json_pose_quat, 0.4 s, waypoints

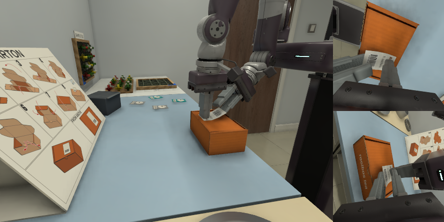R 387 67 92, 77 34 -55, 58 -1 81, 20. L 439 70 77, 0 -7 -100, 99 16 -1, 0. Base. Camera 629 529 258, -16 -93 -34, -99 17 -2
{"right": {"position": [0.387, 0.067, 0.092], "rotation": [0.208, 0.567, 0.672, 0.428], "gripper": 0.020}, "left": {"position": [0.439, 0.070, 0.077], "rotation": [0.024, 0.647, 0.762, -0.025], "gripper": 0.000}, "base": [0.000, 0.000, 0.000]}

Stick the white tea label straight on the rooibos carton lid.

{"right": {"position": [0.389, 0.027, 0.095], "rotation": [0.208, 0.566, 0.671, 0.432]}, "left": {"position": [0.439, 0.070, 0.073], "rotation": [0.024, 0.647, 0.762, -0.027]}, "base": [0.000, -0.001, 0.000]}
